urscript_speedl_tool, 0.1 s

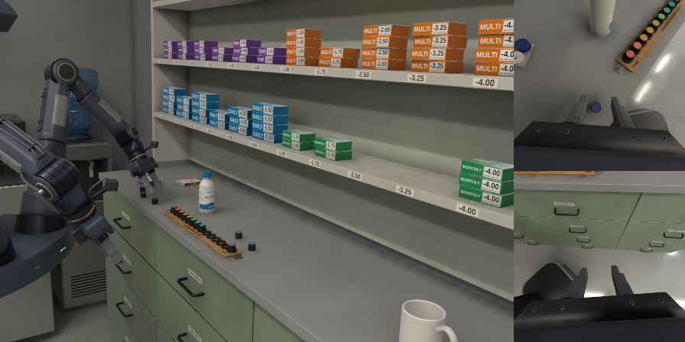R -319 452 1050, 37 87 33, 67 0 -74, 42. L -361 489 1751, 50 84 -21, -38 0 -93, 42. Camera 548, 1 23 97, 100 -4 0

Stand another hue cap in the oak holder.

speedl(in_tool([0.000, 0.000, 0.000, 0.00, 0.00, 0.00]), a=5) # right
rq_move(159) # right
speedl(in_tool([-0.023, -0.010, 0.014, 0.03, 0.02, -0.04]), a=5) # left
rq_move(159) # left
